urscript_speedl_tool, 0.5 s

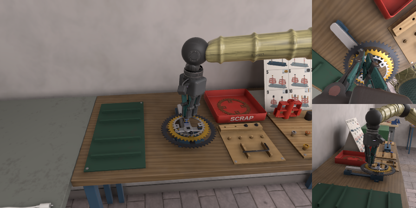R 117 463 656, -1 100 0, 60 1 -80, 8. Camera 558, -1 55 84, 100 2 0

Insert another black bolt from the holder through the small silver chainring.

speedl(in_tool([-0.012, 0.026, 0.000, -0.01, 0.01, 1.99]), a=5)
rq_move(255)
